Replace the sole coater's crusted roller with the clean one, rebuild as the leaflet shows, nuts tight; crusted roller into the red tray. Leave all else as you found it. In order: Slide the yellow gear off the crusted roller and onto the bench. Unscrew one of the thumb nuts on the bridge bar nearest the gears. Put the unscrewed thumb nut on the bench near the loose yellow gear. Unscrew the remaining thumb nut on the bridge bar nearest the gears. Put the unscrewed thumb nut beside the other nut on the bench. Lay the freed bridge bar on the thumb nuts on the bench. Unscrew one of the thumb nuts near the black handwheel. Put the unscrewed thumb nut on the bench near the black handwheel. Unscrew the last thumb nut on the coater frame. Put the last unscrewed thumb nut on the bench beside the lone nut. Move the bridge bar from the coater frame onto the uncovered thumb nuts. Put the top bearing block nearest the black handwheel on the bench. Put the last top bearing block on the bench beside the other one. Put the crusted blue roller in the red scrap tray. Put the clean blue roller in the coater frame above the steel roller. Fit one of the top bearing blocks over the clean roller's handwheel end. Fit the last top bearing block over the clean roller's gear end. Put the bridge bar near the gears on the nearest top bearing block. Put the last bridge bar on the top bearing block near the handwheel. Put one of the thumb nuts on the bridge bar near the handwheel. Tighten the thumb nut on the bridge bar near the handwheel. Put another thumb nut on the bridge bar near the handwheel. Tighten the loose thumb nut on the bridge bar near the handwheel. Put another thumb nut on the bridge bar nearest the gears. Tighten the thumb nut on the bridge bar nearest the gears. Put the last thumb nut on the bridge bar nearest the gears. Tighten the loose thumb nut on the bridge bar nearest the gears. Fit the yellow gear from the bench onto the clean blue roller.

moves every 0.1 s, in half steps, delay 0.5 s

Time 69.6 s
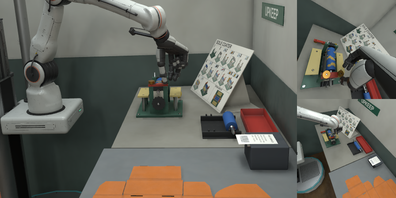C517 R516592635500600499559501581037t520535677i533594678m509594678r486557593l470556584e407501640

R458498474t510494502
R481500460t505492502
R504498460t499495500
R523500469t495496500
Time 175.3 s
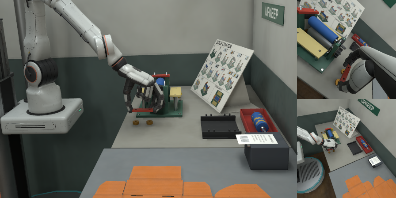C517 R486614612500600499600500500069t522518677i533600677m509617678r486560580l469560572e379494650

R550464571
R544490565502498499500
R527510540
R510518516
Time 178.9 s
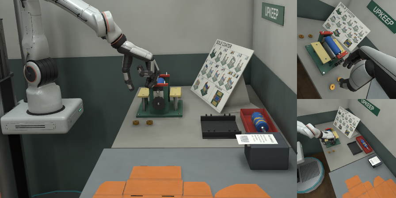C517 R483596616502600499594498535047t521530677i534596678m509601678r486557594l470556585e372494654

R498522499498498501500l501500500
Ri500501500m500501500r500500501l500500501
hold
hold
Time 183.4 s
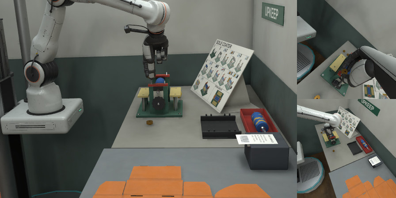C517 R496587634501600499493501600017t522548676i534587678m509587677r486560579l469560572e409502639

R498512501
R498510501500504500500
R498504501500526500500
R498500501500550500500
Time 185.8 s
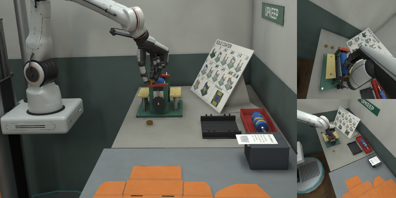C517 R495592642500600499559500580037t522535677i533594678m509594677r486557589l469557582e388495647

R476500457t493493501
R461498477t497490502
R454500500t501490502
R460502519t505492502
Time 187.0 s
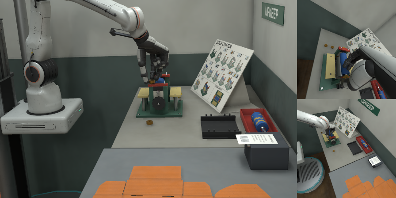C517 R496592642501600499559500581042t520530678i533594678m509594677r486557593l469555585e388495647

R478502456t491493502
R460500476t494487503
R454500498t499486503
R460502519t504488502
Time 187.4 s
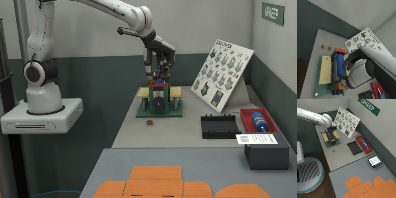C517 R503592644500600499559501580029t531543676i533594678m509594677r486557593l469555585e395497646

R472504534t508494502
R494502541t509500501
R517500539t507504500
R535498522t504507499
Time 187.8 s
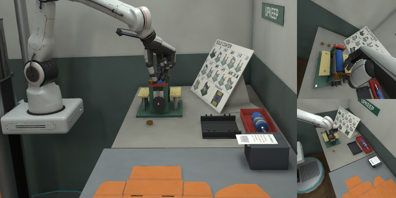C517 R501592636501600499559500581026t514546675i533594678m509594677r486557593l469555585e394496645

R544498501t500509499
R537498477t495509498
R526498458t490507499
R503498449t488500500
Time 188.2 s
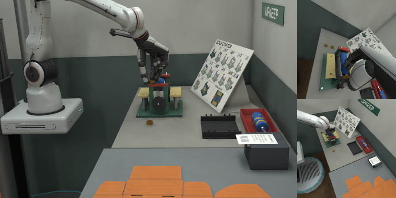C517 R496593642501600499559500581042t520530678i533594678m509594677r486557593l469555585e388495647

R478502456t490493501
R460500474t493487502
R453500494t498486503
R461502494t504488503
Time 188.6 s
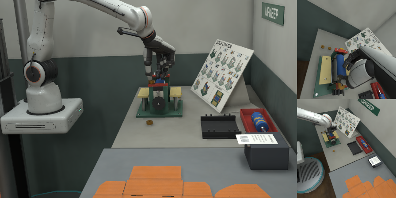C517 R503592644500600499560501580030t532542676i533594678m509594677r486557593l469555585e395496646

R476504488t507493502
R491502488t506498500
Rt503503499
hold
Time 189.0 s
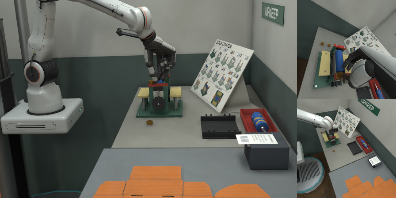C517 R501592636501600499559500581026t514546674i533594678m509594677r486557593l469555585e394496645

R498498501t501503500
hold
Rt500501500
hold
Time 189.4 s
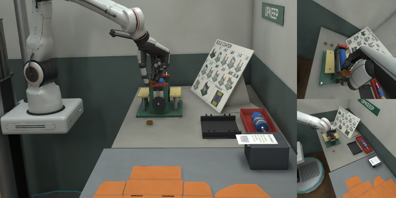C517 R496593635501600499559500581038t520534677i533594678m509594677r486557593l469555585e390496645

R498498499
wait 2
R498498501
hold
R497498513
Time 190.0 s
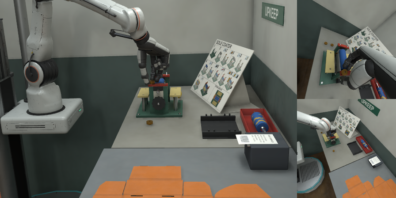C517 R496593634501600499559500581034t521539676i533594678m509594677r486557593l469555585e391496645

R493498537
R499498550
R513500546
R529498530t500503500
R542498509
R542498487t496505499
R534500466t491505499
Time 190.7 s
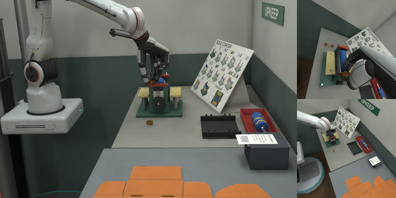C517 R495592638501600499559500581035t521538677i533594678m509594677r486557593l469555585e389495646

R514498453t489499500
R487500452t492495501
R464500460t494490502
R448502475t499489502
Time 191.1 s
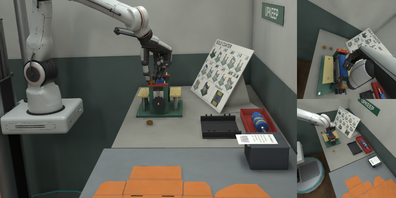C517 R500592645500600499559501580036t529537677i533594678m509594677r486557593l469555585e392496647

R453502488t503492501
R476500496t504497500
Rt504501500
hold
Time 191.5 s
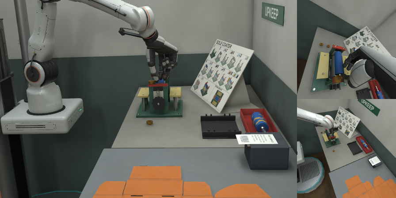C517 R504592638501600499559500581024t518548675i533594678m509594677r486557593l469555585e396497644

hold
R498500499509500494500
R495500497517498487500t501503500i500498500m500498500
R495500495514500490500t501508500i500493500m500493500
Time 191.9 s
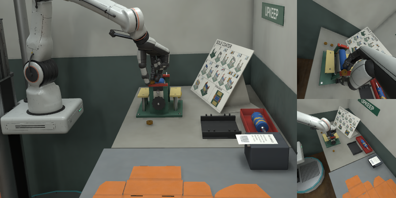C517 R496592635502600499559500581036t518536677i533594678m509594677r486557593l469555585e390496645

Rt500512500i500489500m500489500
Rt500511500i500489500m500489500
Rt501508498i499497499m500497499r500500499l501500499
Rt502522492i498494497m499492495r500500496l501501496
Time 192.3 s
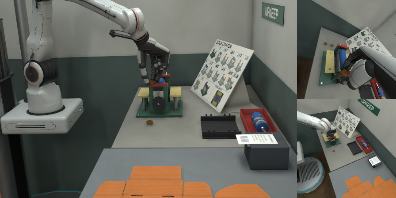C517 R496593635503600502559497581034t521539677i533594678m509594677r486557593l469555585e390496645

Rt504535485i497488494m499486491
Rt503531487i498488495m499486493r500500496l501501496
R501498502500504500500t503533487i498485495m499483493r500500496l501501496
R501498502500532500500t503534487i498484495m499482493r500500496
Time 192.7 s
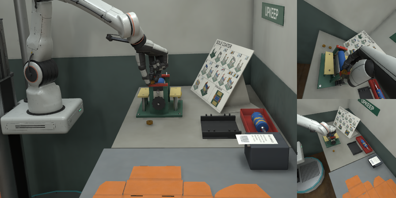C517 R496593635507599508559489580018t521546678i534584678m509586679r486557593l469555585e390496644

R499496502500562500500r500501496l500501497
R499496502499572498500t503535486m500484493r500501496l500501497
R501496502499572496500
R501496502499560496500t506534486r499501496l500501497
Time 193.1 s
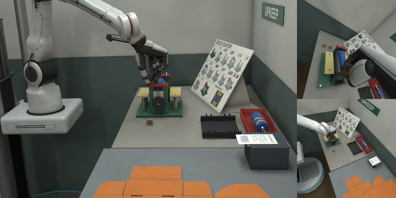C517 R495593634507599508559490580015t522549676i533585677m509586677r486557589l470556581e390496644

R502496501498546499500
R502496501498542499500r499502498l500501497
R502496501498540499500
R502496501498536499500t507535486r500502499
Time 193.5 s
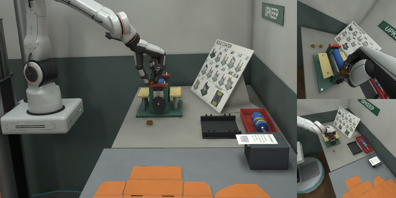C517 R495593635508600505584490554014t520549676i534583677m509585677r486558584l470558576e379494650

R504496499498530499500
R503496497498526499500
R503496497498526499500
R503496495499526498500
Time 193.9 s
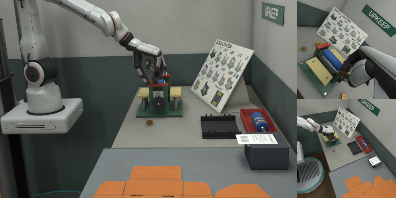C517 R495593635510599502598490518014t520548676i534583677m509585677r486559580l469559573e367494655

R503496495499526498500
R503496495498526499500
R503496495498528499500
R503496495498530499500
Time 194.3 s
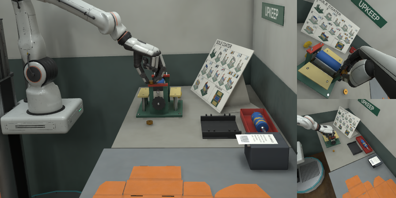C517 R495593635510599499599490494014t520548676i534583677m509585677r486561580l469559572e363495656

R503496495498530501500
R503496495498528501500t508535485
R503496495498532501500
R501498498498546501500
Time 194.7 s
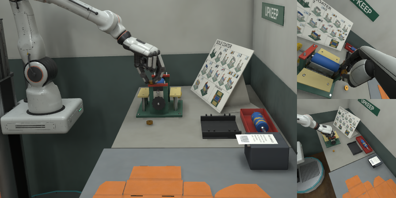C517 R495593635510599498596489475014t520548676i534583677m509585677r486561580l469559572e361495655

R501498498498560499500
R501498498498570499500
R501498498500576500500
R501498496498556501500
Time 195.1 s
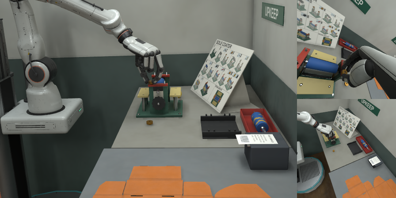C517 R495593635510599495589489455014t521548676i534583677m509585677r486561580l469559572e362495653

hold
R498498494501506502500
R498498494501502502500
hold
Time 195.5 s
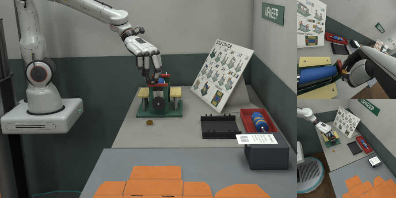C517 R495593635508599492562489423014t522548676i535583677m509584677r486561580l469559572e371494652

R498498499500500500500
hold
hold
hold
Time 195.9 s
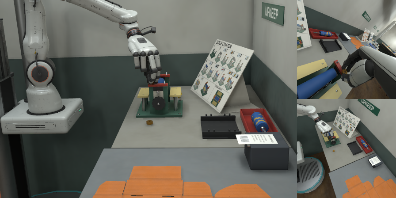C517 R496593636506599490542489410014t521549676i534583677m509585677r486561580l469559572e379494653

Rt509534486i496485494
R498498499500500500500
hold
hold
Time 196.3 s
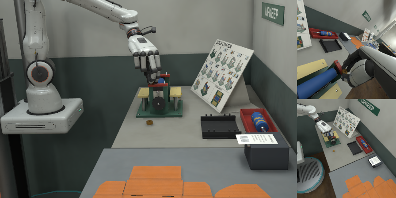C517 R496593636505599490542489410014t521549676i534583677m509585677r486561580l469559572e379494653

hold
Rt505521493i498490496m499490495
R499498496500502500500t501504499i500498499m500498499
R498498494t500499500i500501500m500501500r501500500l499500500
R498498494500502500500t500499500i499502500m500501500
Rt501499499i499503500m500502500
Rt501499499i500503500m500503500r499500500l501500500
Rt501495499i500507500m500507500r499499502l501500502
Rt500494500i500507500r499499505l502497507
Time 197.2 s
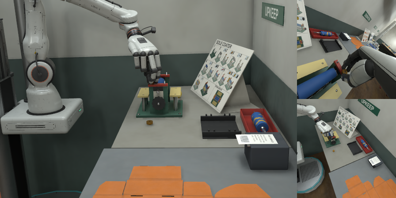C517 R496593636505599490542488410015t521548676i535583677m509585677r486561580l469559572e379494653

Rt500495501r500496507l501498505
Rt500498501i500502501m500501501r500498509l501498507
Rt500500501r500500505
Rr500501505l500501504
